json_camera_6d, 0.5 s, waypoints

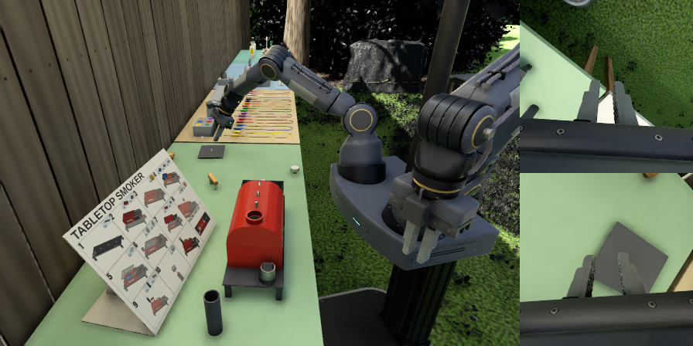R -205 -164 1461, -44 79 43, -57 -61 55, 28. L 260 129 542, 1 88 48, 55 40 -74, 16. Base. Camera 675, -1 -88 -48
{"right": {"position": [-0.205, -0.164, 1.461], "rotation": [-0.694, 0.005, -0.720, -0.572, -0.612, 0.546], "gripper": 0.028}, "left": {"position": [0.260, 0.129, 0.542], "rotation": [0.836, -0.271, 0.477, 0.549, 0.398, -0.735], "gripper": 0.016}, "base": [0.000, 0.000, 0.000]}

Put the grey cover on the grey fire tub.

{"right": {"position": [-0.229, -0.155, 1.553], "rotation": [-0.872, -0.422, -0.249, -0.016, -0.484, 0.875], "gripper": 0.028}, "left": {"position": [0.260, 0.129, 0.543], "rotation": [0.836, -0.271, 0.477, 0.549, 0.397, -0.735], "gripper": 0.016}, "base": [0.000, 0.000, -0.001]}
